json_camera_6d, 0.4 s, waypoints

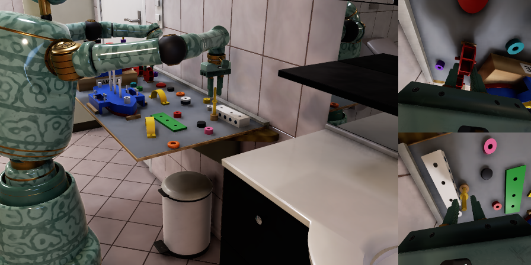R 61 -154 1454, -2 91 41, -84 21 -50, 28. L -265 -337 1952, -21 71 67, -85 20 -49, 27. Base. Camera 1331, 2 -91 -40
{"right": {"position": [0.061, -0.154, 1.454], "rotation": [0.542, 0.353, -0.763, -0.840, 0.206, -0.502], "gripper": 0.028}, "left": {"position": [-0.265, -0.337, 1.952], "rotation": [0.483, 0.670, -0.564, -0.849, 0.200, -0.489], "gripper": 0.027}, "base": [0.000, 0.000, 0.000]}

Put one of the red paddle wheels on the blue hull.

{"right": {"position": [0.062, -0.155, 1.453], "rotation": [0.542, 0.353, -0.763, -0.840, 0.206, -0.502], "gripper": 0.028}, "left": {"position": [-0.265, -0.354, 1.928], "rotation": [0.482, 0.668, -0.566, -0.850, 0.198, -0.489], "gripper": 0.024}, "base": [0.000, 0.000, 0.000]}
